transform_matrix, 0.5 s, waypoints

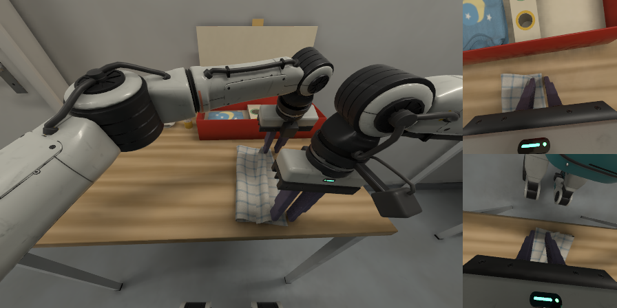R 311 -114 843, -1 16 -99, -3 99 16, 28. L 529 -130 843, 31 2 -95, 4 -100 -1, 25. Base. Head 0 43. Camera 153 0 1170, 73 0 -68, 0 -100 0
right matrix: -1.000 -0.029 -0.006 0.311 -0.030 0.987 0.159 -0.114 0.002 0.159 -0.987 0.843; gripper: 0.028
left matrix: 0.951 0.037 0.306 0.529 0.032 -0.999 0.021 -0.130 0.306 -0.010 -0.952 0.843; gripper: 0.025
base: 0.000 0.000 0.000
head: -0.001 0.749

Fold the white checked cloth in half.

right matrix: -1.000 -0.029 -0.006 0.312 -0.029 0.996 0.087 -0.139 0.003 0.087 -0.996 0.844
left matrix: 0.950 0.038 0.309 0.530 0.048 -0.999 -0.025 -0.149 0.307 0.039 -0.951 0.845; gripper: 0.028
